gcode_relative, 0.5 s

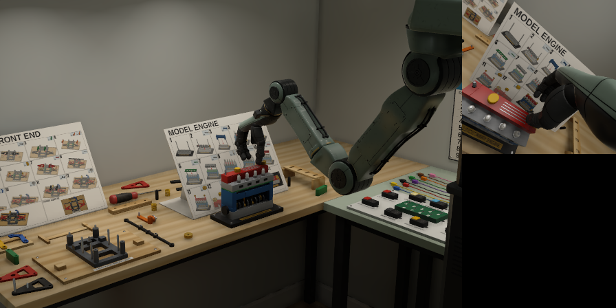R 726 8 993, -1 -1 -100, 100 1 -1, 43, tips 24 20 150, 31 82 149, 8 83 150, -13 49 80. Base. Camera -872 1420 1648, 74 -61 -29, -64 -77 0

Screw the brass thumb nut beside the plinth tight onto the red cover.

G91 G1 X4.5 Y-33.8 Z1.7 A0.0 B0.0 C0.0 S29.1
M100 (thumb) -4.1 5.8 -1.8
